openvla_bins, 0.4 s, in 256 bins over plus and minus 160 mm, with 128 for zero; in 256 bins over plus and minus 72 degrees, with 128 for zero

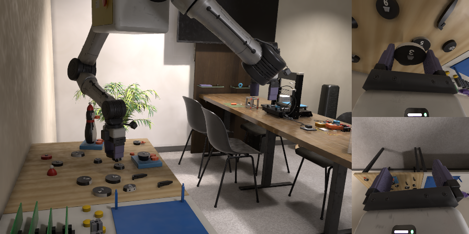R 351 -89 1323, -4 98 22, 45 21 -87, 94. L -244 138 1296, -4 98 21, 61 19 -77, 67. Base. Camera 1323, 4 -98 -22

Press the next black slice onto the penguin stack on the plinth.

128 128 128 128 128 128 255 182 116 201 127 145 132 157 128 128 128
